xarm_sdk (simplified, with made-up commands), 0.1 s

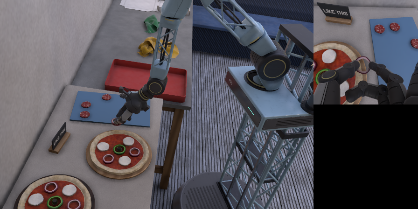R 660 -133 95, 52 -21 -83, -38 -93 0, 23, tips 0 -28 176, 30 128 154, 0 18 179, -30 -25 119. Camera 908 1061 1162, -26 -74 -62, -96 24 12
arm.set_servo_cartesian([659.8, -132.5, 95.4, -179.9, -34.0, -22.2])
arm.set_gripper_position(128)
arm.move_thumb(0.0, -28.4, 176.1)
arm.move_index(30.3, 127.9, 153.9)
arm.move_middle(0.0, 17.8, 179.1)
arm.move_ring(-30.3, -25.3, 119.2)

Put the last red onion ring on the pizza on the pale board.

arm.set_servo_cartesian([674.6, -88.9, 86.5, -179.9, -33.9, -21.0])
arm.set_gripper_position(45)
arm.move_thumb(0.0, -25.1, 175.2)
arm.move_index(30.3, 128.9, 152.9)
arm.move_middle(0.0, 13.0, 177.2)
arm.move_ring(-30.3, -24.8, 119.0)
